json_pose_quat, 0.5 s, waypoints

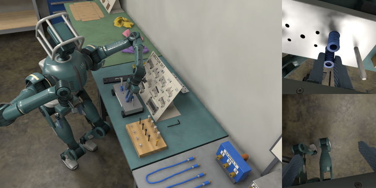R 384 -251 247, 0 0 -100, 0 -100 0, 110. L 409 168 106, -17 -30 -94, 87 -50 0, 18. Base. Camera 1093 -653 1140, -42 60 -68, 79 61 5
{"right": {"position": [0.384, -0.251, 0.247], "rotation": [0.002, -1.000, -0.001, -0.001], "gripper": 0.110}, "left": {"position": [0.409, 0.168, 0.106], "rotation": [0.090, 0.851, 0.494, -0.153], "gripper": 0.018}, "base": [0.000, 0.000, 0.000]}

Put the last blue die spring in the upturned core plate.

{"left": {"position": [0.409, 0.168, 0.100], "rotation": [0.090, 0.851, 0.494, -0.152], "gripper": 0.000}}
